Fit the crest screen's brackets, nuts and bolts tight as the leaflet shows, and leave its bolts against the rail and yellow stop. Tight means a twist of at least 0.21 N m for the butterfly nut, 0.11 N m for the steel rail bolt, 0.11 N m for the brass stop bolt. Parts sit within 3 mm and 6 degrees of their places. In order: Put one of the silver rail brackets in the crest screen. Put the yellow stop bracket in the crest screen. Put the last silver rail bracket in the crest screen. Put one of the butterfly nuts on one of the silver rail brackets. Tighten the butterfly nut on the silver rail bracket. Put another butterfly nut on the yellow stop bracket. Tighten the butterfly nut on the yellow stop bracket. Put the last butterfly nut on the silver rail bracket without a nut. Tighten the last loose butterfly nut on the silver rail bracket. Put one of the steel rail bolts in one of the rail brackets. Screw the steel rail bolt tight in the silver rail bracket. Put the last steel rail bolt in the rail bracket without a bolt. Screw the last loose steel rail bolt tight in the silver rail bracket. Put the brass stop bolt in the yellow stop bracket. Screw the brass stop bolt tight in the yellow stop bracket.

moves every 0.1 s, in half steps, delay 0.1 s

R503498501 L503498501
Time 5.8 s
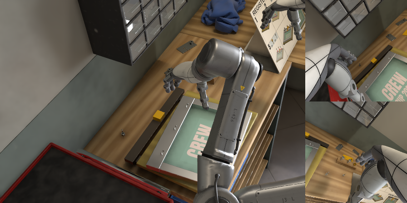C547 R584695503500600500428500570104t509490633i525612635m507613635r489613631e670664538 L507695439500600500572500430104t509510633i525388635m506387635r489387631e516698350

B502504503
L503498498 B506513512
B512525523
R492500491 B518537534
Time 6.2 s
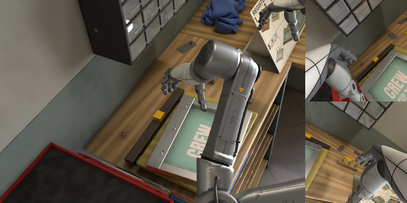C547 R579695501500600500426500568104t509490633i525612635m507613635r489613631e665664537 L504695434500600500574500432104t509510633i525388635m506387635r489387631e514698347

R490500490 B522547542
B524553548
B524555550
B524554549
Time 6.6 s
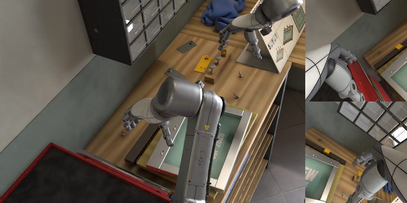C547 R538696475500600500417500556104t509490633i525612635m507613635r489613631e617664524 L473696398500600500583500444104t509510633i525388635m506387635r489387631e498698312

B522550545
B519542539
L506496505 B515532530
B510519518
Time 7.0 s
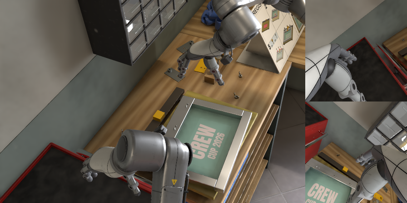C547 R511695450501600501411500546104t509490633i525612635m507613635r489613631e583664509 L455696367501600501589500454104t509510633i525388635m506387635r489387631e490698285

hold
hold
hold
hold
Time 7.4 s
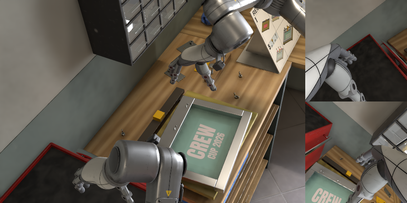C547 R510695450500600500411500545104t509490633i525612635m507613635r489613631e580664508 L455695366500600500589500455104t509510633i525388635m506387635r489387631e489698283

hold
hold
hold
hold
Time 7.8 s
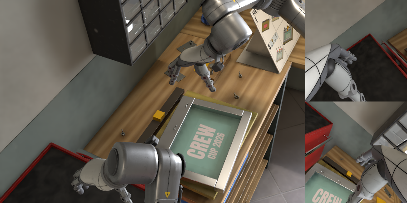C547 R508695448500600500411500545104t509490633i525612635m507613635r489613631e580664507 L453696364500600500589500455104t509510633i525388635m506387635r489387631e489698283

E496500
E476500
E445500
E414500
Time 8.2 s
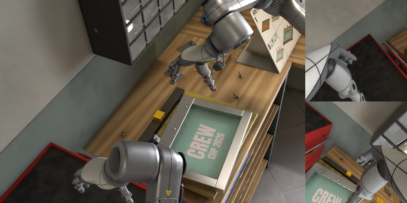C547 R509695449500600500411500545104t509490633i525612635m507613635r489613631e580664507 L454695365500600500589500455104t509510633i525388635m506387635r489387631e489698283

E395500
E396500
E416500
hold
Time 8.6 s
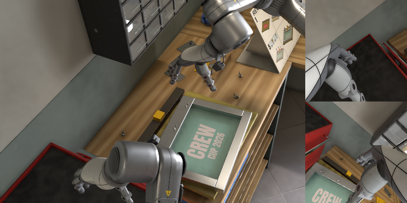C547 R509695449500600500411500545104t509490633i525612635m507613635r489613631e580664507 L454695365500600500589500455104t509510633i525388635m506387635r489387631e489698283

hold
hold
hold
hold
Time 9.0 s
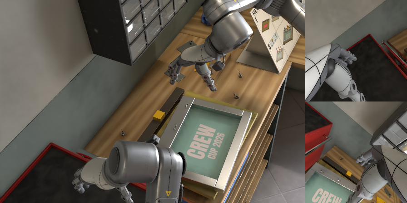C547 R509695449500600500411500545104t509490633i525612635m507613635r489613631e580664507 L454695365500600500589500455104t509510633i525388635m506387635r489387631e489698283

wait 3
R504502496497500500500
R505508486490500499500e500502500
R508514473482500500500e504504504
R512520460472502499500e506506505
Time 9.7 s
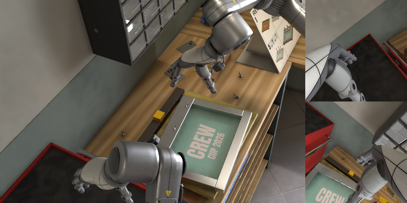C547 R509697445501600493411504545104t509490633i525612635m507613635r489613631e580664508 L454695365500600500589500455104t509510633i525388635m506387635r489387631e489698283

R518524447461506495500e506508505
R525526433451510491500e512504508
R528524423440514489500e516510512
R533516415431520484500e518510513
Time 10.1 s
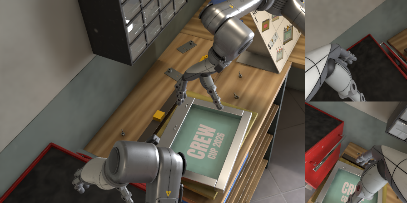C547 R514703430504592460415524546104t509490633i525612635m506613635r489613631e583665509 L454695365500600500589500455104t509510633i525388635m506387635r489387631e489698283

R537506410422528476500e519508512
R536492412415538467500e522510514
R531476418406548459500e527518518
R514452430398558449500e528520520
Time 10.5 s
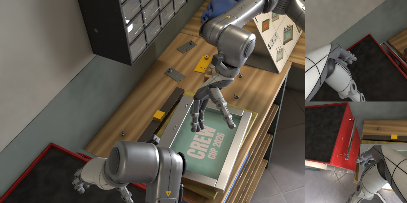C547 R521700409503550414438569538104t509490633i525612635m506613635r489613631e587666512 L454695365500600500589500455104t509510633i525388635m506387635r489387631e489698283

R493426448390568440500e529516518
R469406475384576429500e529520518
R444398512379582419500e529526518
R425404548375586412500e528528517
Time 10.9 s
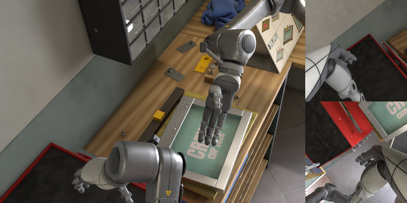C547 R512679403457481412493598483104t509490633i525612635m506613635r489613631e593668515 L454695365500600500589500455104t509510633i525388635m506387635r489387631e489698283

R411424581372586407500e525532517
R410454610369584404500
R414490632370582405500
R427528644373582408500
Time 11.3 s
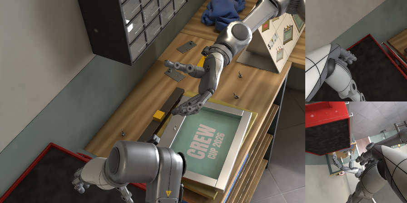C547 R490668427403483483510536407104t509490633i525612635m506613635r489613631e599671518 L454695365500600500589500455104t509510633i525388635m506387635r489387631e489698283

R447562646375584412500
R471590640382584419500
R493610634391586424500
R517620619401586430500
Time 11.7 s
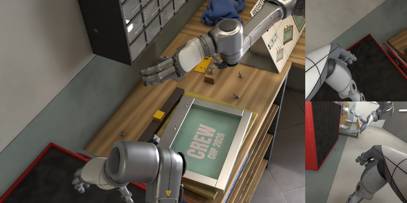C547 R483689459419552527450464421104t509490633i525612635m506613635r489613631e604675520 L454695365500600500589500455104t509510633i525388635m506387635r489387631e489698283

R535622601413586438500
R552618586426582445500e513514504
R561606570439578451500e513504504
R567594554451572456500
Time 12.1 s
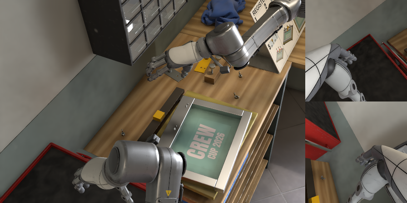C547 R494716478466592519406468489104t509490633i525612635m506613635r489613631e609678522 L454695365500600500589500455104t509510633i525388635m506387635r489387631e489698283

R565580542461562463500
R560564532470552468500
R552550523480542474500
R540534515488532481500
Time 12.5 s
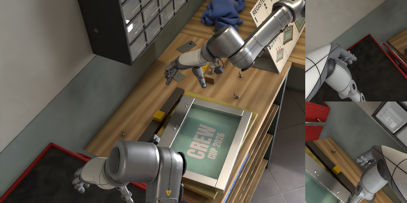C547 R507731485494600503406493532104t509490633i525612635m506613635r489613631e612679522 L454695365500600500589500455104t509510633i525388635m506387635r489387631e489698283

R526520507492520488500
R513508504495510493500
hold
hold
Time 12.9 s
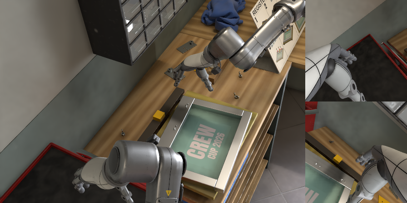C547 R511734486500600499409500541104t509490633i525612635m506613635r489613631e612679522 L454695365500600500589500455104t509510633i525388635m506387635r489387631e489698283

hold
hold
hold
R503496497
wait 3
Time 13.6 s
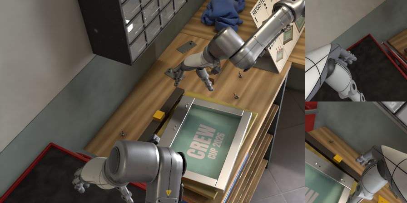C547 R511734486500600500409500541104t509490633i525612635m506613635r489613631e612679522 L454695365500600500589500455104t509510633i525388635m506387635r489387631e489698283

L501500501
L504502514501500499500
L505508534e491496519
L509516556504500498500e487490529
L514524580505502497500e482488541
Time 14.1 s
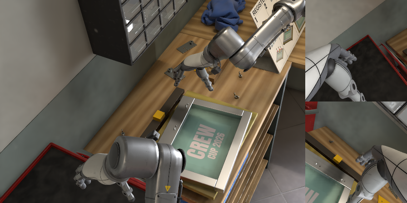C547 R511734486500600500409500541104t509490633i525612635m506613635r489613631e612679522 L454698372501600501589499455104t509510633i525388635m506387635r489387631e487697287

L521532597505502494500e479486554
L527536610505502494500e478482564
Re496496499 L537542621507502495500e480474571
Re496502499 L544552625507500495500e480470576
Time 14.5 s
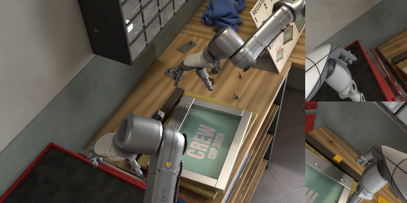C547 R511734486500600500409500541104t509490633i525612635m506613635r489613631e612679522 L458704392505600504589497454104t509510633i525388635m506387635r489387631e484694296

L549558622e485464583
L552560616e489454581
L553566603501500499500e493454580
L549568587500498500500e499454579
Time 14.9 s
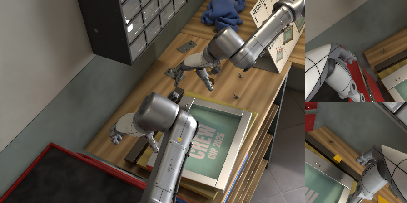C547 R511734486500600500409500541104t509490633i525612635m506613635r489613631e612679522 L470720420508600504589495454104t509510633i525388635m506387635r489387631e480682317

L544566571500498503500e504448573
L536566553497498506500e508450566
L525558538497496506500e512448562
L516550525497496506500e513454552
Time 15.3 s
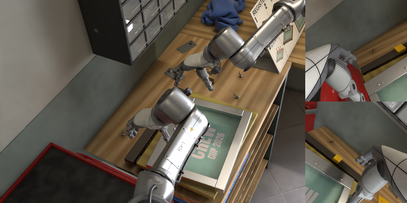C547 R511734486500600500409500541104t509490633i525612635m506613635r489613631e612679522 L477734433505600502590497456104t509510633i525388635m506387635r489387631e482671332

L508540512497496506500e514462545
L503532505497496506500e512470535
L499522501499496504500e510478525
L499512499500498503500e505488515
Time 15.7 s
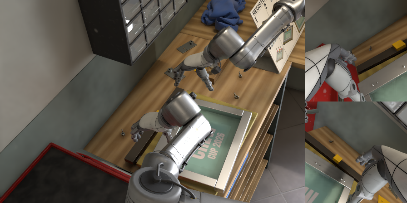C547 R511734486500600500409500541104t509490633i525612635m506613635r489613631e612679522 L477742436501600500591499459104t509510633i525388635m506387635r489387631e484664340

Le502496507
hold
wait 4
L501498496
L501496493
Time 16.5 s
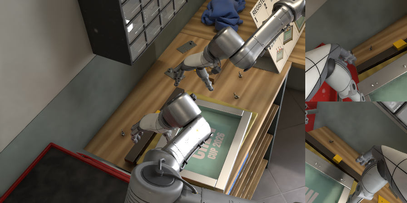C547 R511734486500600499409500541104t509490633i525612635m506613635r489613631e612679522 L477742436500600500591500459104t509510633i525388635m506387635r489387631e485663341

hold
hold
R500500497 L501500499
R493506502t501504501i500496501m500496500r500496500 L501512499t501496501i500504501m500504500r500504500
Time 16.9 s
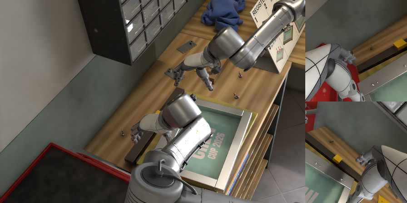C547 R511734486500600500409500541104t509490633i525612635m506613635r489613631e612679522 L477742435500600500591500459104t509510633i525388635m506387635r489387631e485663340

R486516506t501507501i500493501m500493500r500493500 L500526497t501493501i500507501m500507500r500507500
R478536510t502510500i500490500m500490500r500490500 L500538497t502490500i500510500m500510500r500510500
R472554513503500500500t502510500i500490500m500489500r500489500 L501542499t502490500i500510500m500511500r500511500
R472566513t502510500i500491500m500489500r500489500 L503540497t502490500i500510500m500511500r500511500
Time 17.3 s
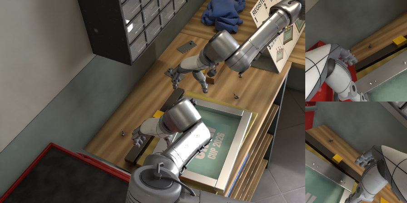C547 R507740488500600500409501541088t510499634i525603636m506604635r489604631e609681522 L477748435500600500591500459088t510501634i525397636m506396635r489395631e484666341

R477566511t502510500i500490500m500489500r500489500 L501530496500500503500t502490500i500510500m500511500r500511500e498520509
R485552505t500504500i500499500m500499500r500495500 L501516496t500495500i500502500m500501500r500505500
R493534502t501518499i500491500m500496500r500496500 Lt501481499i500509500m500504500r500504500
R499514499t500501500i500500499 Lt500499500i500500499
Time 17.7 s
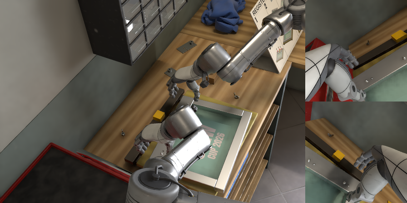C547 R502753491501600500409500541070t512509634i525595636m506595635r489593631e605690522 L477754435499600500591501459069t512491634i525406636m506405635r489407631e483670342

Rt500501500i500498500m500496500r500498500 Lt499500500i500499500m500501500r500502500
Rt499494500i500501500m500498500 Li500499500m500502500
Ri500499500
hold
hold
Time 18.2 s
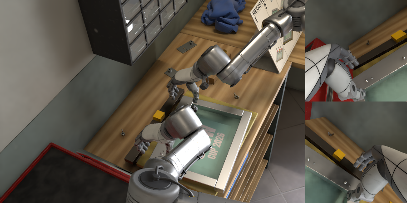C547 R502754491500600501409500541064t512511634i525591635m506591635r489591631e605692522 L477754435499600500591501459063t512489634i525409636m506409635r489409631e483670342

R501498496500498500500
hold
R500498497500500500500
R500496497
hold
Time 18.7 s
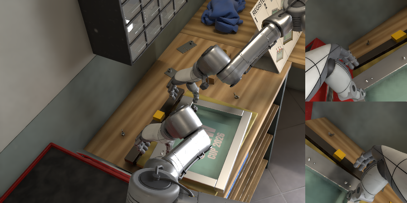C547 R502754491500600500409500541064t512511634i525591635m506591635r489591631e605692522 L477754435499600500591501459063t512489634i525409636m506409635r489409631e483670342

hold
R501506499 L501506499
R501514499 L501514499501500499500
R500524497 L500526497
